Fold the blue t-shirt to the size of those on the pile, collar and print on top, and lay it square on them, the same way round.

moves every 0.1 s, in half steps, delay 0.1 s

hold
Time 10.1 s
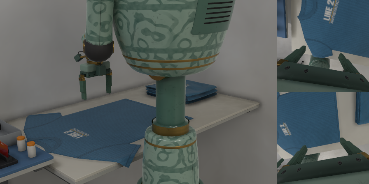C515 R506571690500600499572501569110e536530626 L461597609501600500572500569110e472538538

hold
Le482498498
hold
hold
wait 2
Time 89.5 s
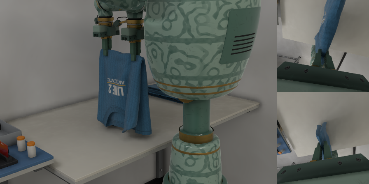C515 R467566662500600500572500570008e538511677 L499566629499600500572501569011e443488589

hold
hold
hold
hold
hold
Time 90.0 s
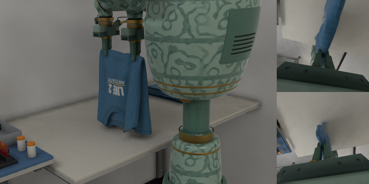C515 R467566662500600500572500570008e538511677 L499566629499600500572501569011e443488589

hold
hold
hold
hold
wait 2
R502496500 L500498500500500498500
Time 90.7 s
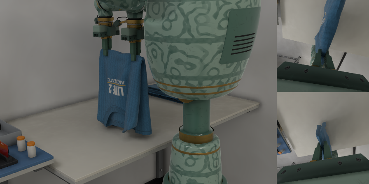C515 R467566662500600500572500570008e538511677 L499566629499600500572501569011e443488589

R502494502500502500500 L500496500502502498500
R500492504500504500500 L498494498
R500490504500504500500 L496490498500504500500
R503486506500506500500 L494486501500506500500
R503484510500508500500 L494484501500508500500
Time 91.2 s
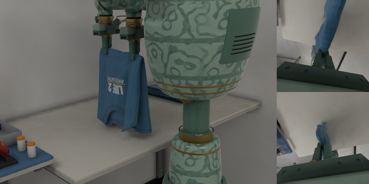C515 R468564663500600500574500567008e539510678 L498564630500600500574500567011e442487588

R501482512500510500500 L492482501500510500500
R501480512500512500500 L490482501500512500500
R504480514500514500500 L486482502500514500500
R504482516500516500500 L484482500500516500500
R502484518500518500500 L480484502500518500500
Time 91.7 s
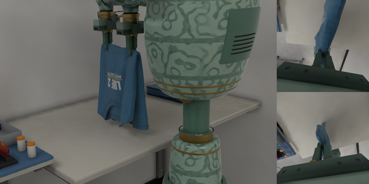C515 R468559667500600500583500556008e540506680 L494559630500600500583500556011e440484585

R502488518500518502500 L478488503500520502500
R504490518500520502500 L476490503498520502500
R504490520498522504500 L476490503496522504500
R504492520497522506500 L474492503497522506500
R506492519497522506500 L472492503499522506500
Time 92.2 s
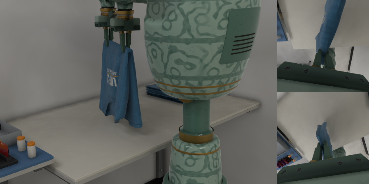C515 R469557672497600499591503541008e542505683 L488557631498600498591503541011e439483583

R506492517497524506500 L472492505497524508500
R504492518497524508500 L472494505497524510500
R506494517497522510500 L473496507497522510500
R506494515497522510500 L471494507497522510500
R504494516497522510500 L471494509497522510500
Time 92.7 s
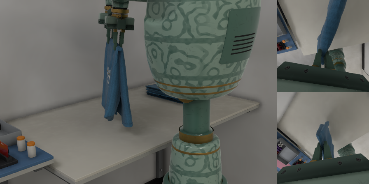C515 R470555677489599498597512521007e549505688 L480556633489599497597511521011e439482582

R504494516497522510500 L471494509499522512500
R504494516499522512500 L471494509499522512500
R504494514499520512500 L471494511499522512500
R502494514499520512500 L473494513499520512500
R500492514499518512500 L473492513499518512500
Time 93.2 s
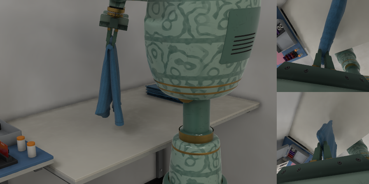C515 R471554682478597500597522501007e555506692 L471554636478598500598522501010e439482582

R500492514501516512500 L472492515499516512500
R500492516501516510500 L472492515501516512500
R498490516501516512500 L474490517501516512500
R496490517502516514500 L474490519501516512500
R498490516502516514500 L472490521502516514500
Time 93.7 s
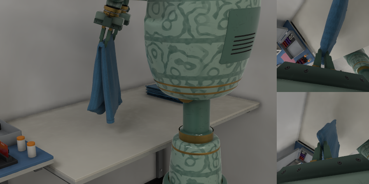C515 R470552686467594505593533487007e560507694 L464552641468595504594532487010e439481583

R498490516502516514500 L474490521502516514500e500508502
R496490517502516514500 L474488521504516514500
R494490517504514514500 L472490521504514514500
R492488517504512514500 L474490521504514516500
R494490517504512514500 L476490521504514516500
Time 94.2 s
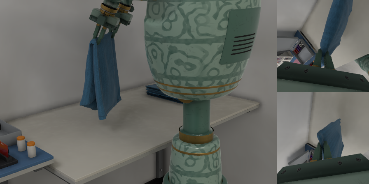C515 R469549691457589512586545476007e564508695 L456550647457590512586545476010e439483583

R494492515506512515500 L476490521506512515500
R492492515506512515500 L476492521506512515500
R492492515506510515500 L476492519506510515500
R490492515506510517500 L478492519506510515500
R490492515506510517500 L478494521506510515500
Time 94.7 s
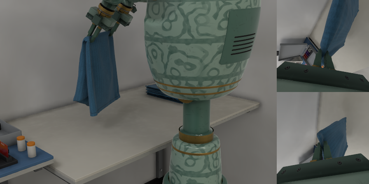C515 R466548696446582522576558470007e567511696 L449548653447582521576557470010e439484583

R490494515508508515500 L480494518508508515500
R489494513510508515500 L482494516510508515500
R489496511510508515500 L482496514510508515500
R491496511510508513500 L484496514510508515500
R493496509510508513500 L487496512510508513500
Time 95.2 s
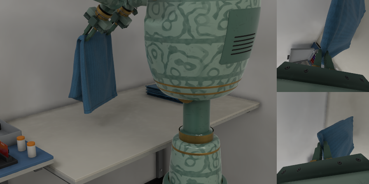C515 R463547699438572532565569470007e568514695 L444547658438572532565569470009e439486583

R495496507509506511500 L491498509509506509500
R495498505507504509500 L491498507507506507500
R495498505505504507500e499514494 L493496505505504507500
R496498504505504505500e499518492 L495498505505502507500
R498498502e497520490 L498498504504502504500
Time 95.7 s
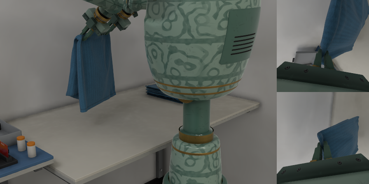C515 R462546701435565539559576471007e568518694 L442547661435565539559576471009e438488582

R498498502502502504500e499516492 L498498502502502502500
Re502510496
hold
hold
hold
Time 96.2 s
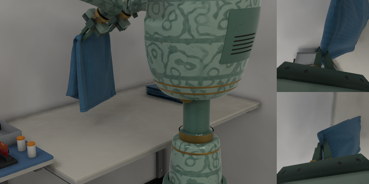C515 R461546702434564540557577472007e568520693 L441547661435565540558576471009e438488582

hold
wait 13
Re498528486
Re494558466
Re489570455
R500498500502500500500e486568449
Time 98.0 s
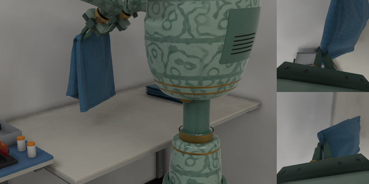C515 R461546702434564540558576472007e567530687 L441547661435565540558576471009e438488582

Re481566442
Re476562434
Re474556431
R502498498e469548427
Re465540422
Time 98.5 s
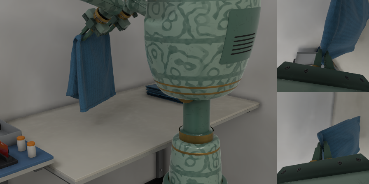C515 R461546702434564539558576472007e560545670 L441547661435565540558576471009e438488582

Re462532420
R500498500e471518443
R500498500e487506475
hold
hold
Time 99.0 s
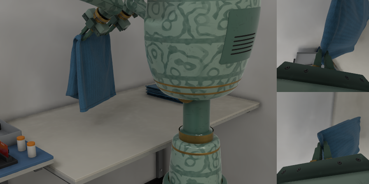C515 R461546702435564540558576472007e554550658 L441547661435565540558576471009e438488582

hold
hold
B501496500
B502488500
B503480500
R507500505 B504472501
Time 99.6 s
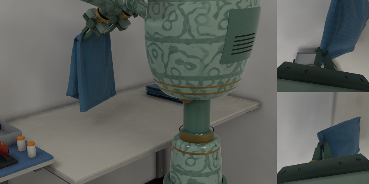C515 R463546704435564540558576472007e557550662 L443547663435565540558576472009e441488586

B506464501
B507457500
B508451500
B508447501
B509443501
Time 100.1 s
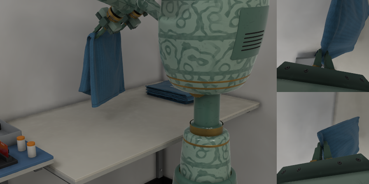C515 R477546722435564540558577472007e572550681 L457547682435565540558576472009e456488605

B509440501
B509440501
B510440501
B510442500
B508445500
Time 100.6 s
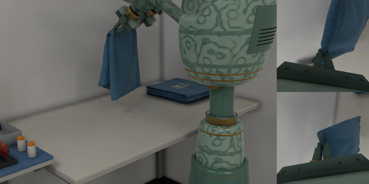C515 R496546748434564540558577472007e591550708 L477547708435565539558576472009e476488631

B508450501
B507456501
B506462500
B505469500
B504477500
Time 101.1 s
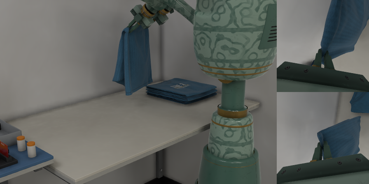C515 R511546768434564539558577472007e605550726 L491547728434565539558576472009e489488650

B502486500
B500495499
B500500490
B500501474
B500500458
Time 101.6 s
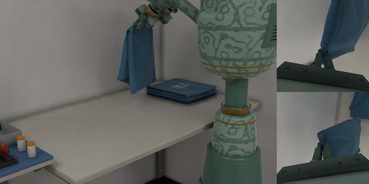C515 R516546773435564541558577471007e610550729 L496546733436565541558576471009e492488656

B500500445
B500500437
B500500434
B500500438
B500501446
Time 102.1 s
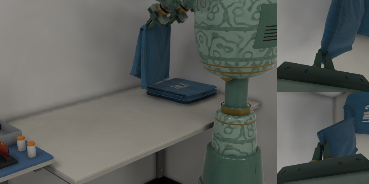C515 R546546791446564554550577459007e628550726 L517547756446565554550576459009e497488682

B500500459
B500500475
hold
hold
hold
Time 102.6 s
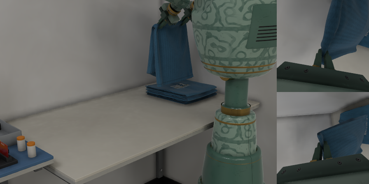C515 R561546796452564560545577454007e634550724 L529547765452564559545576454009e499488691

hold
hold
hold
hold
hold
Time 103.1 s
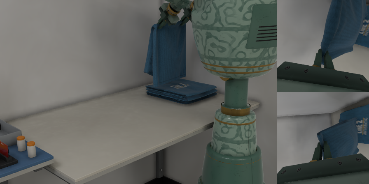C515 R561546796452564560545577455007e634550724 L529547764452564559545576454009e499488691

hold
hold
hold
hold
hold
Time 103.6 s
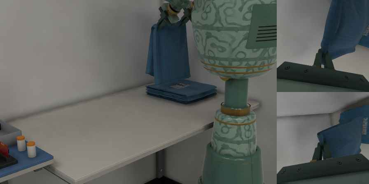C515 R561546796452564560545577455007e634550724 L529547764452564559545576454009e499488691

hold
hold
hold
hold
hold
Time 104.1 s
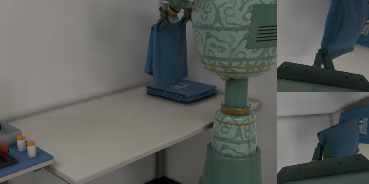C515 R561546796452564560545577455007e634550724 L529547764452564559545576454009e499488691

hold
hold
hold
hold
hold
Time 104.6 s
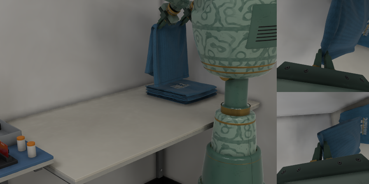C515 R561546796452564560545577455007e634550724 L529547764452564559545576454009e499488691

hold
hold
hold
hold
hold
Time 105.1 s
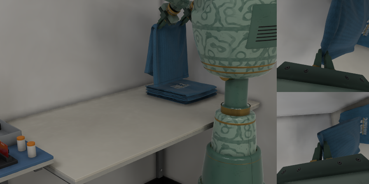C515 R561546796452564560545577455007e634550724 L529547764452564559545576454009e499488691

hold
R500500500 L500498500
R500500502 L500498504
R499498508500502502500 L501498508
R499498512 L499498510502502502500
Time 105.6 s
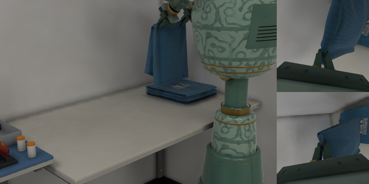C515 R561546797452564560545577454007e634549724 L529546765452565559545576454009e500488691

R500500514 L498498514
R498500518 L496500519
R497498523502502502500 L497498525
R497498527 L495498529502502502500
R496500531502502502500 L496500533
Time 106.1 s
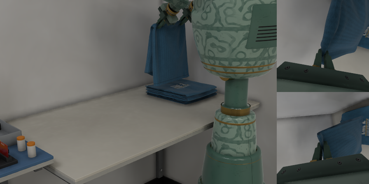C515 R560546802452563561544577454007e634547727 L528546771452564560544577454009e502489693

R494500535502502504500 L492500535504502502500
R492500539504502504500 L490500539504502504500
R491502541 L491502541504504504500
R489502542504502504500 L489502544504502504500
R487500542 L487502542504502504500
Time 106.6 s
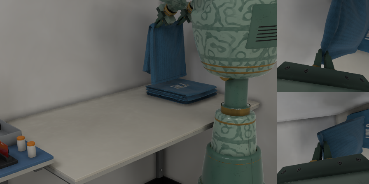C515 R558547813452561563542579456007e632541732 L525547782451561563542579456009e506492696

R485502542504500504500 L485502540504502504500
R483502540505500505500 L485502540504502504500
R482504538505500505500 L483504540504502504500
R482504538505500505500 L483506540504500504500e526506513
R484504536505500505500 L482506536505500505500
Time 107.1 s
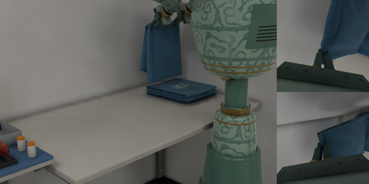C515 R553549825450557565539582458007e629533738 L521549793450557565540582459009e512495699

R484504532504500504500 L484504532
R485504526504500504500 L487506528504502504500
R486504522504500504500 L487504524504500504500
R486504520502500504500 L488504520504500504500
R488502518502500504500 L490502515
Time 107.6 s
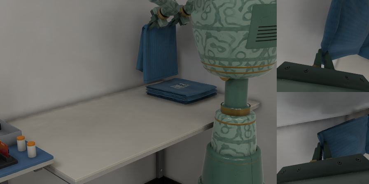C515 R549551833448553567537585462007e624524741 L516551802448553567537584461009e518499702

R491502513 L491502513
R495502509502500502500 L493502509502500502500
R496500504 L496500504
R498498502 L500500502
hold
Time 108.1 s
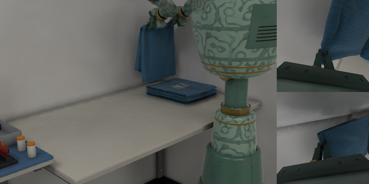C515 R547551836447551568536586463007e621519742 L515552805448552568536585463009e521500703

L500498500
hold
hold
L502498498500500502500
hold
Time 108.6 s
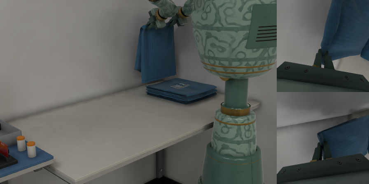C515 R547552836447552567536586463007e621519742 L514552805447552568536585463009e521500703

hold
hold
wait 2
R500500500502502502500 L500500498
R500504500 L500504498500502502500
R500510498 L500510498
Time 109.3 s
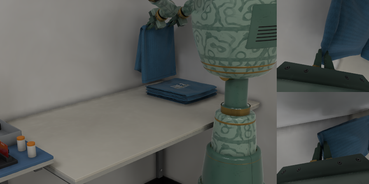C515 R547552836448551568535586463007e621519742 L514552805447551568535586462009e521500703

R502514498498500500500 L502514498500500500500
R504518498498500498500 L504518498500500498500
R506520497 L506520497498500498500
R507526493 L507526493
R511528489498500498500 L511528489
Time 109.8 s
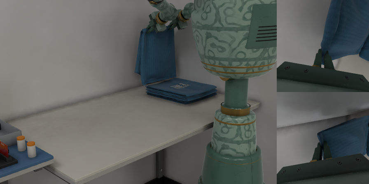C515 R548558836448552568536585462007e621520742 L515558804448553567536585461009e523504703

R516528484 L516526484500500498500
R518526480 L518526480498500498500
R520526480500502500500 L518526478e496506496
R520526482e527534491 L518526480e498504498
R518526480498500498500e527530493 L518526480498500498500
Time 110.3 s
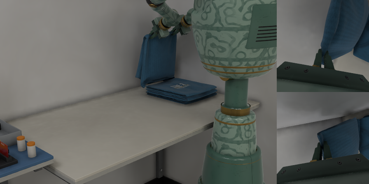C515 R553566831449554567537584461007e627531739 L520566800448554567537584461009e522506702

R518526480 L520526480
R518526480 L518526480
R518526482500500500500 L518526482
R518526482 L518526480500500498500
R518524482 L520526480498500498500
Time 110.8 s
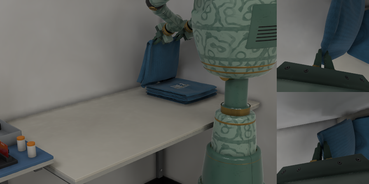C515 R557573826449555566538583460007e633539735 L525573794449555566538583460009e522510701

R520524480498500500500 L518524480
R520526480498500498500 L520524480
R520524480 L520524480
R518524480 L520524480500500498500
R518522482 L518520482
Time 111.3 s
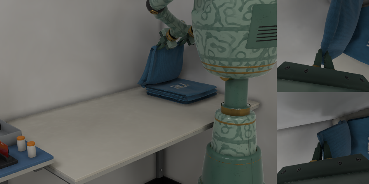C515 R563580820450556566539583459007e639546730 L530580789450556566539583459009e523514700

R516518484 L514518484
R513512488 L513514488498500500500
R509510491 L509510491
R505506493 L507506493
R504504496 L503504494
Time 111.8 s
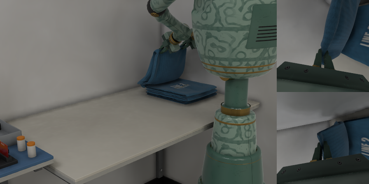C515 R566584818450556566539583459007e642549728 L533584786450557565539582458009e523517699

hold
hold
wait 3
R502500496498500498500 L502500498
R502502496 L504502498
R505506493498500498500 L507506495500502498500
